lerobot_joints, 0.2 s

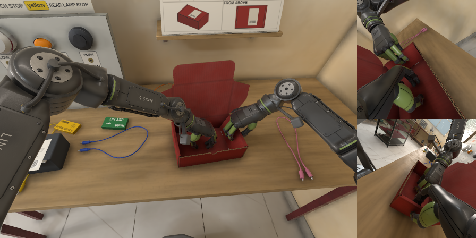R joints 41 53 -36 90 100 -84 -68, 444 -263 49, 1 7 -100, -1 100 7, 19, tips 16 32 123, 23 65 124, 6 66 123, -10 43 57, -21 41 52. L joints 101 -4 -133 78 -29 19 133, 440 -136 15, -3 -1 -100, -8 100 0, 29, tips 16 -26 122, 24 -70 124, 6 -70 123, -10 -41 64, -21 -39 58. Torso joints 400. Base. Camera 97 -11 548, 67 -7 -74, -11 -99 0
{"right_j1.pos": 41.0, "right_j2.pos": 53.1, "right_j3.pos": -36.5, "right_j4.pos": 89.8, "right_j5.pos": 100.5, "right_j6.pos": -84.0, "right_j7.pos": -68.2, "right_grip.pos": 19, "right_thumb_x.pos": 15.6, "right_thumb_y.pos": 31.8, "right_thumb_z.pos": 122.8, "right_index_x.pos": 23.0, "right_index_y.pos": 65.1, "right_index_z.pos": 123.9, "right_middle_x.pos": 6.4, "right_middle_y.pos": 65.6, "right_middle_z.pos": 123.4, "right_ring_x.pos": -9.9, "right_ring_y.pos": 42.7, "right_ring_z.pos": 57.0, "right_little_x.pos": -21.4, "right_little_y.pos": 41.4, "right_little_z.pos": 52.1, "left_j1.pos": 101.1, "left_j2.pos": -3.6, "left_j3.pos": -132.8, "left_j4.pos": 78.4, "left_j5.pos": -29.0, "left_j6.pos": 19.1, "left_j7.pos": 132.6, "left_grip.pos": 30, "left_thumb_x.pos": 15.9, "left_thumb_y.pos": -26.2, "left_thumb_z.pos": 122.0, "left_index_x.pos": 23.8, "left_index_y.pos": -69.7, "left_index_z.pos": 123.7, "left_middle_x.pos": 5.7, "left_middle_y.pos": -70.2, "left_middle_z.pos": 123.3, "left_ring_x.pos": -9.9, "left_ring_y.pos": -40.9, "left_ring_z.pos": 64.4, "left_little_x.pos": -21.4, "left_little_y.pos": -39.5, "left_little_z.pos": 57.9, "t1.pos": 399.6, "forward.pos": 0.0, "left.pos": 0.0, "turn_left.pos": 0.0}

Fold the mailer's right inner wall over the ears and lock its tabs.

{"right_j1.pos": 40.8, "right_j2.pos": 52.8, "right_j3.pos": -36.6, "right_j4.pos": 89.3, "right_j5.pos": 100.9, "right_j6.pos": -84.0, "right_j7.pos": -68.6, "right_grip.pos": 4, "right_thumb_x.pos": 17.6, "right_thumb_y.pos": 52.8, "right_thumb_z.pos": 114.8, "right_index_x.pos": 22.0, "right_index_y.pos": 58.1, "right_index_z.pos": 121.9, "right_middle_x.pos": 5.4, "right_middle_y.pos": 58.6, "right_middle_z.pos": 120.4, "right_ring_x.pos": -9.9, "right_ring_y.pos": 42.7, "right_ring_z.pos": 58.0, "right_little_x.pos": -21.4, "right_little_y.pos": 41.6, "right_little_z.pos": 51.4, "left_j1.pos": 99.3, "left_j2.pos": -4.1, "left_j3.pos": -133.8, "left_j4.pos": 77.5, "left_j5.pos": -29.5, "left_j6.pos": 19.1, "left_j7.pos": 132.2, "left_grip.pos": 43, "left_thumb_x.pos": 15.3, "left_thumb_y.pos": -18.9, "left_thumb_z.pos": 123.8, "left_index_x.pos": 24.0, "left_index_y.pos": -74.9, "left_index_z.pos": 125.1, "left_middle_x.pos": 6.0, "left_middle_y.pos": -75.2, "left_middle_z.pos": 124.4, "left_ring_x.pos": -9.9, "left_ring_y.pos": -40.9, "left_ring_z.pos": 64.5, "left_little_x.pos": -21.4, "left_little_y.pos": -39.5, "left_little_z.pos": 57.6, "t1.pos": 398.9, "forward.pos": 0.0, "left.pos": 0.1, "turn_left.pos": 0.0}
